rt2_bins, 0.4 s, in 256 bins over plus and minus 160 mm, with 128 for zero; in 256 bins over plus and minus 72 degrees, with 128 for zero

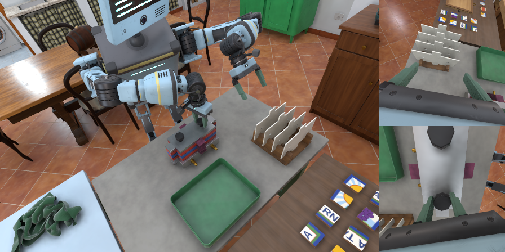R 471 118 138, 0 0 -100, -89 -45 0, 38. L 504 362 232, 63 16 -76, 25 -97 1, 110. Base. Camera 1068 -92 810, -66 17 -73, 39 91 -14

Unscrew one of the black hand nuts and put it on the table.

0 128 128 128 128 127 208 190 128 128 128 128 128 128 0 128 128 128
